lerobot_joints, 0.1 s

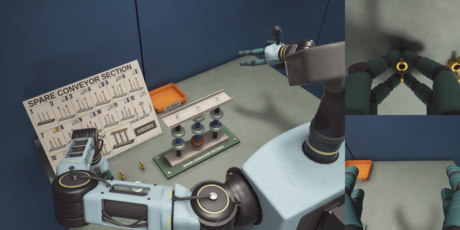R joints 40 66 -30 125 38 -61 136, 585 -270 285, 90 8 -44, 9 -100 -1, 112, tips 19 -66 131, 19 66 131, -19 66 131, -19 -66 131. L joints 94 61 -117 83 -84 67 -65, 502 393 22, 0 0 -100, 9 -100 0, 0, tips 18 7 131, 19 -8 131, -19 -8 131, -19 7 131. Torso joints 724. Base. Camera -214 439 941, 67 -30 -68, -44 -90 -4
{"right_j1.pos": 39.8, "right_j2.pos": 65.8, "right_j3.pos": -30.2, "right_j4.pos": 124.9, "right_j5.pos": 37.7, "right_j6.pos": -61.5, "right_j7.pos": 136.3, "right_grip.pos": 100, "right_thumb_x.pos": 18.6, "right_thumb_y.pos": -66.0, "right_thumb_z.pos": 131.1, "right_index_x.pos": 18.6, "right_index_y.pos": 65.9, "right_index_z.pos": 131.1, "right_middle_x.pos": -18.6, "right_middle_y.pos": 65.9, "right_middle_z.pos": 131.1, "right_ring_x.pos": -18.6, "right_ring_y.pos": -65.9, "right_ring_z.pos": 131.1, "left_j1.pos": 94.2, "left_j2.pos": 60.9, "left_j3.pos": -117.3, "left_j4.pos": 82.5, "left_j5.pos": -84.5, "left_j6.pos": 66.6, "left_j7.pos": -65.0, "left_grip.pos": 0, "left_thumb_x.pos": 18.4, "left_thumb_y.pos": 6.6, "left_thumb_z.pos": 130.9, "left_index_x.pos": 18.6, "left_index_y.pos": -8.4, "left_index_z.pos": 130.7, "left_middle_x.pos": -18.6, "left_middle_y.pos": -8.0, "left_middle_z.pos": 131.0, "left_ring_x.pos": -18.6, "left_ring_y.pos": 7.2, "left_ring_z.pos": 131.0, "t1.pos": 723.9, "forward.pos": 0.0, "left.pos": 0.0, "turn_left.pos": 0.0}

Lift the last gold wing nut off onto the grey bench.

{"right_j1.pos": 39.7, "right_j2.pos": 65.9, "right_j3.pos": -30.2, "right_j4.pos": 124.9, "right_j5.pos": 37.7, "right_j6.pos": -61.5, "right_j7.pos": 136.3, "right_grip.pos": 100, "right_thumb_x.pos": 18.6, "right_thumb_y.pos": -65.8, "right_thumb_z.pos": 131.2, "right_index_x.pos": 18.6, "right_index_y.pos": 65.7, "right_index_z.pos": 131.2, "right_middle_x.pos": -18.6, "right_middle_y.pos": 65.7, "right_middle_z.pos": 131.2, "right_ring_x.pos": -18.6, "right_ring_y.pos": -65.7, "right_ring_z.pos": 131.2, "left_j1.pos": 94.2, "left_j2.pos": 60.9, "left_j3.pos": -117.3, "left_j4.pos": 82.5, "left_j5.pos": -84.4, "left_j6.pos": 66.6, "left_j7.pos": -65.0, "left_grip.pos": 0, "left_thumb_x.pos": 18.4, "left_thumb_y.pos": 8.6, "left_thumb_z.pos": 130.9, "left_index_x.pos": 18.6, "left_index_y.pos": -10.4, "left_index_z.pos": 130.7, "left_middle_x.pos": -18.6, "left_middle_y.pos": -10.0, "left_middle_z.pos": 131.0, "left_ring_x.pos": -18.6, "left_ring_y.pos": 9.2, "left_ring_z.pos": 131.0, "t1.pos": 723.9, "forward.pos": -0.1, "left.pos": -0.1, "turn_left.pos": 0.0}
